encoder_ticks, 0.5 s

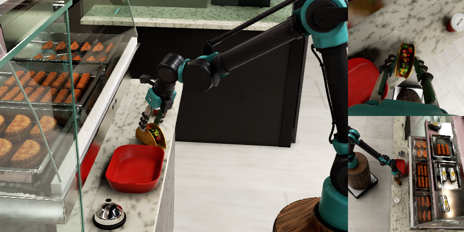R joints -26 18 124 -13 67 30, 833 202 910, 44 -2 -90, -4 -100 0, 46. Camera -413 1152 1686, 69 -58 -43, -64 -77 1
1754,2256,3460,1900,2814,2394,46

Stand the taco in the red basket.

1679,2212,3366,1826,2866,2615,45
